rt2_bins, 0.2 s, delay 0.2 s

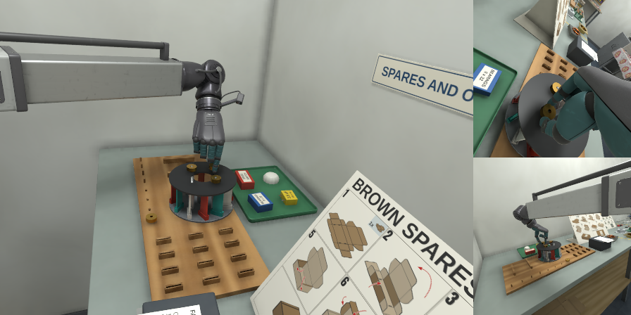R 783 30 962, 1 0 -100, -38 -93 -1, 4, tips 15 30 121, 16 65 123, 7 33 70, -8 29 64, -17 31 56. Base. Camera 439 -605 1335, 49 76 -43, 86 -50 9

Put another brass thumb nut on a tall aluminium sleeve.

0 127 128 129 128 128 210 240 128 126 128 128 130 128 128 128 128 128 128 128 128 128 128 128 128 128
